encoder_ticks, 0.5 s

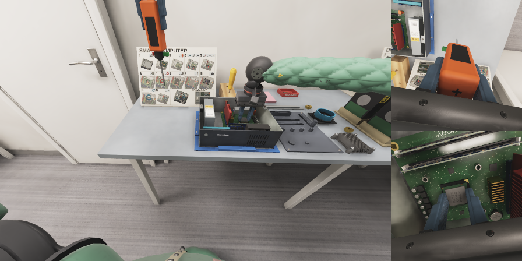R joints 106 45 -100 119 -80 85 -115, 661 -136 36, 0 0 -100, -12 99 0, 29. L joints 145 47 -110 112 131 -97 61, 581 194 373, 0 -1 -100, 1 100 -1, 42. Torso joints 448. Base. Camera 144 13 394, 74 11 -67, 15 -99 0
3253,2560,905,3397,1134,3018,742,29,3700,2579,798,3319,3541,944,2739,42,448,0,0,2048

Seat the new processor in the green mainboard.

3249,2559,903,3396,1133,3017,739,26,3700,2579,798,3318,3541,944,2738,32,448,0,0,2048
